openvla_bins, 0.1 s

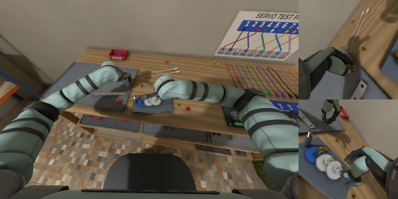R 45 -24 560, 0 56 83, -6 -83 56, 29, tips 13 18 105, 21 60 105, 6 60 106. L -135 -99 644, 0 56 83, -30 79 -53, 5, tips 12 -30 105, 20 -46 105, 5 -50 106. Base. Head 1 48. Camera 549, 0 -56 -83

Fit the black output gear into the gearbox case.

140 120 127 128 123 120 99 128 128 128 128 128 128 128 128 128 140 131 115 129 124 122 0 128 127 128 128 129 127 128 129 128 128 128 128 128 128
